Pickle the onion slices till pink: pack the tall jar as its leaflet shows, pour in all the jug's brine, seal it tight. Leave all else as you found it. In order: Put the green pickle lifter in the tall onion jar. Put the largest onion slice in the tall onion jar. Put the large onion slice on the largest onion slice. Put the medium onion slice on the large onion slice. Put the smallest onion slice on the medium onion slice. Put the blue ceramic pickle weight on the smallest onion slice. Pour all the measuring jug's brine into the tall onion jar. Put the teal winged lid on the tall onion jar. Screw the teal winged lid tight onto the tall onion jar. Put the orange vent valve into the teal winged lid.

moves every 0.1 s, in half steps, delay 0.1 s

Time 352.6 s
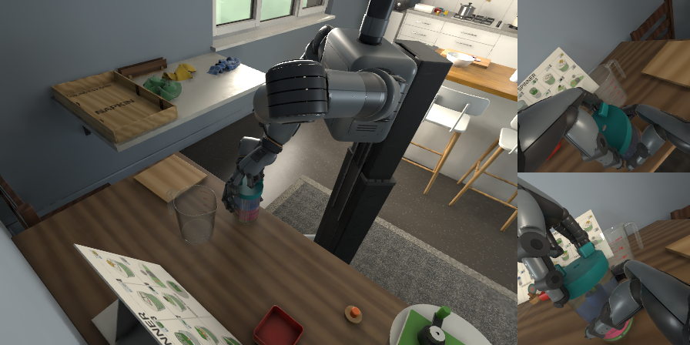C541 R510677413545543422413500450079t517498625i528594625m506595625r483593621e544640543 L511657412501600500576499565085t517505624i528404625m506403625r486457557e525557359

hold
L499502498
Lt501457498i499518501m500520498
Lt500479502i500509501m500510500
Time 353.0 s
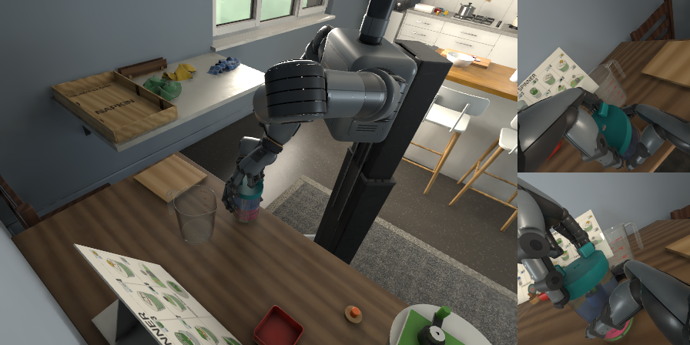C541 R510677413545543422413500450079t516498625i528594625m506595625r483593621e544640543 L511657412501600500576499565085t517504624i528403625m506403625r486457557e524557360

Lt500501500i500499500m500500501
Lm500499500
Lt500501500i500498500m500498500
Li500498500
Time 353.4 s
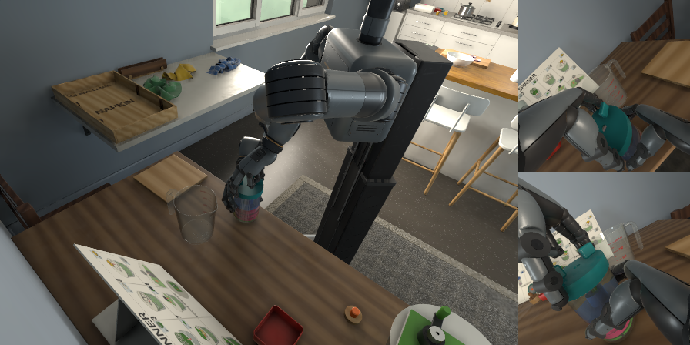C541 R510677413545543422413500450079t516498625i528593625m506595625r483593621e544640543 L511657412501600500576499565089t517508623i528402625m506402625r486457557e524557359

Lt500501500i500497500m500497500
Lt499504499i501494499m500493500r500502504
Lt499505499r500501505
Li500497499r500501505
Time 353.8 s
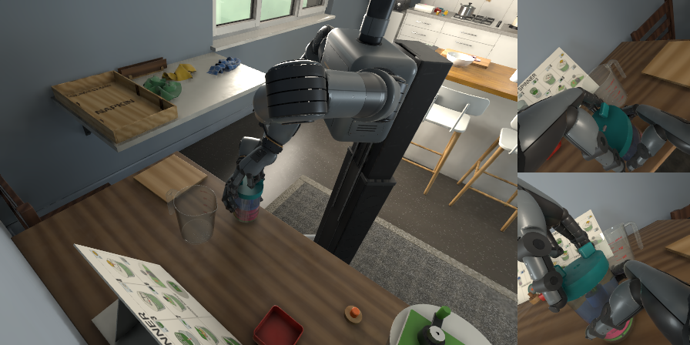C541 R510677413545543422413500450079t516498625i528593625m506595625r483593621e544640543 L511657412501600500576499565096t518511623i529397625m506397625r487458558e525557359

Lt500501500r500501505
Lm500499499r500501505
hold
Li500499500
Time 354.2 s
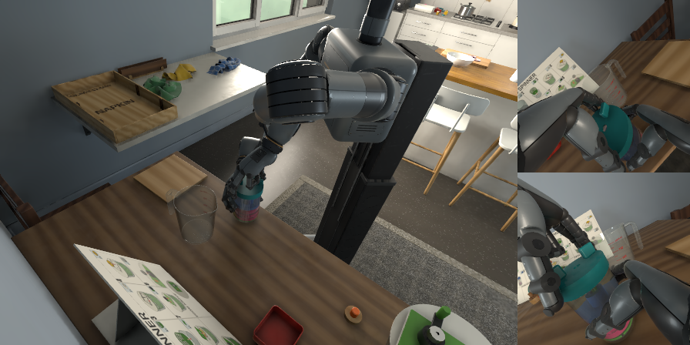C541 R510677413545543422413500450079t516498625i528593625m506595625r483593621e544640543 L511657412501600500576499565096t517514622i529395624m506394625r487459565e525557359

hold
L500488500499488503500
L498466496499472503500
L496464497501446502500
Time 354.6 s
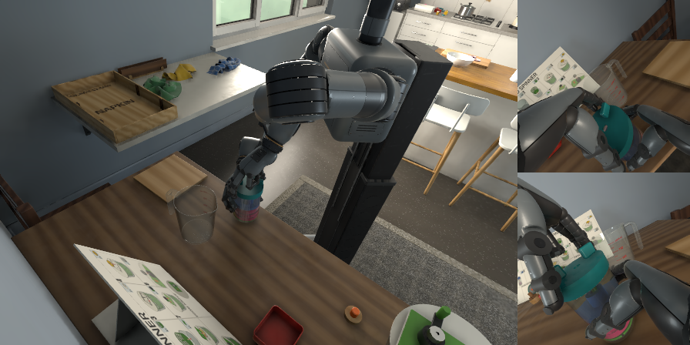C541 R510677413545543422413500450079t516498625i528593625m506595625r483593621e544640543 L511656411500600500573500568096t517513622i529394623m506393624r487459566e525557359

L498482501502420499500
L499498503502404499500
L499504503500400500500e482524513
L501504502499400498500
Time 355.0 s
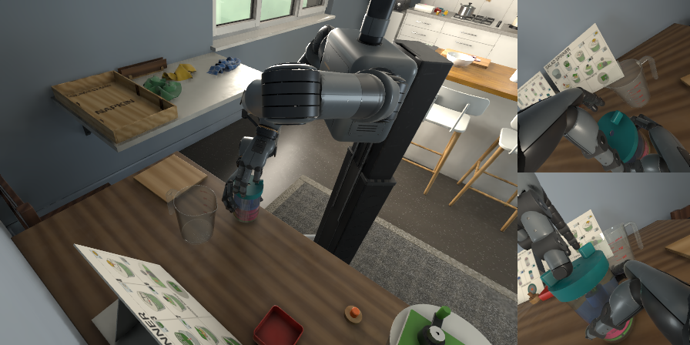C541 R510677413545543422413500450079t516498625i528593625m506595625r483593621e544640543 L511651411499600501528499596096t517513622i529394623m506393624r487459566e522560362

L501504502501400497500
L500504500502400499500
L500504500502400499500
L500504500502400499500e520510473
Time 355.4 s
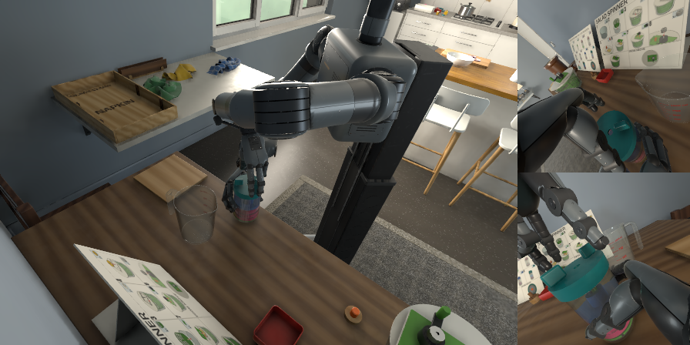C541 R510677413545543422413500450079t516498625i528593625m506595625r483593621e544640543 L511651411500600500454500589096t517513622i529394623m506393624r487459566e521567362

L500504500500402500500
L500504500500402500500
L500504500503400501500
L500502500503400501500
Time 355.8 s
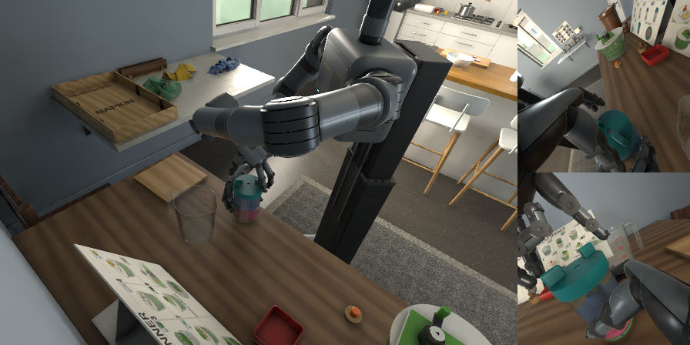C541 R510677413545543422413500450079t516498625i528593625m506595625r483593621e544640543 L511651411500600499406500534096t517513622i529394623m506393624r487459566e525571355

L502502499502400499500
L502508499502404499500
Rt501540500 L500516500503408501500e565488456
L500524500501426502500
